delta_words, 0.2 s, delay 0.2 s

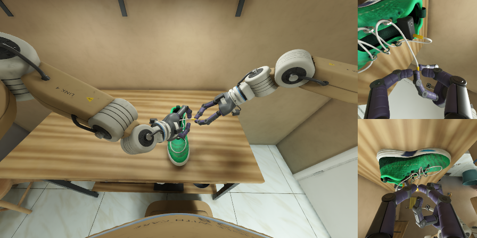R 75 356 320, -71 70 2, -2 0 -100, 1, tips 0 -9 146, 0 9 146. L 44 355 311, 60 44 66, 8 -86 51, 16, tips 0 16 130, 0 -16 130. Base. Head 0 48. Camera 520, 0 75 67, 100 0 0

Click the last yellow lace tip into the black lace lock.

R left 1 down 1 away 1 tipnear 1 tipleft 2 close 1t500505498i500492497 L right 1 up 1 tipaway 0i500499500 B500500500 E500499
